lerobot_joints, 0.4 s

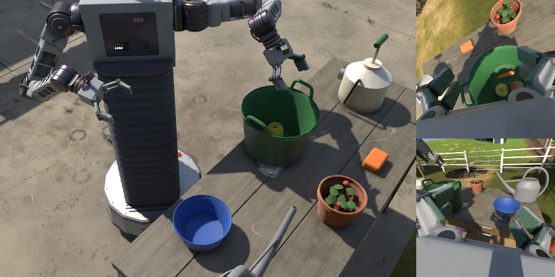R joints 3 33 -14 143 -116 52 4, 440 -21 351, 46 87 -19, 80 -50 -33, 112. L joints 104 118 -84 138 -120 91 50, 372 593 379, 42 51 -75, 61 -77 -18, 112. Torso joints 467. Camera 1501 167 1271, -69 7 -72, 9 100 2
{"right_j1.pos": 3.2, "right_j2.pos": 33.0, "right_j3.pos": -14.4, "right_j4.pos": 143.4, "right_j5.pos": -116.0, "right_j6.pos": 51.9, "right_j7.pos": 3.8, "right_grip.pos": 100, "left_j1.pos": 103.9, "left_j2.pos": 118.0, "left_j3.pos": -84.3, "left_j4.pos": 138.2, "left_j5.pos": -119.7, "left_j6.pos": 91.3, "left_j7.pos": 49.6, "left_grip.pos": 100, "t1.pos": 467.5}

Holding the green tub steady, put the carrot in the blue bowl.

{"right_j1.pos": 3.6, "right_j2.pos": 33.0, "right_j3.pos": -14.3, "right_j4.pos": 143.5, "right_j5.pos": -116.0, "right_j6.pos": 52.1, "right_j7.pos": 4.1, "right_grip.pos": 100, "left_j1.pos": 110.5, "left_j2.pos": 121.3, "left_j3.pos": -92.6, "left_j4.pos": 138.4, "left_j5.pos": -120.1, "left_j6.pos": 92.3, "left_j7.pos": 52.0, "left_grip.pos": 100, "t1.pos": 466.3}
